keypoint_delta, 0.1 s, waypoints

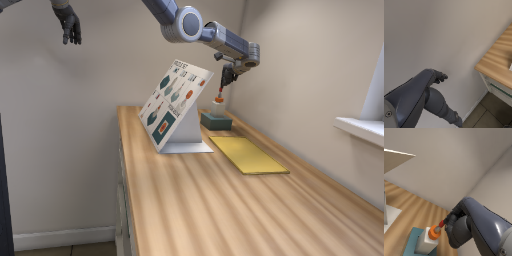R 151 161 1142, -13 91 39, -11 -40 91, 0, tips 21 44 80, 17 49 125, 6 44 74, -10 41 66, -22 38 60. L -468 52 1112, 1 100 0, -1 0 -100, 96, tips 15 12 123, 21 -106 124, 4 -106 125, -13 -107 122, -28 -104 102. Base. Camera 1184, 4 30 95, 99 -12 0

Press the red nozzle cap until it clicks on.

R495533500499504489499505490t500500500i501496498m500500500r500500500l500500500 L503501503500499499500500499 B500500500
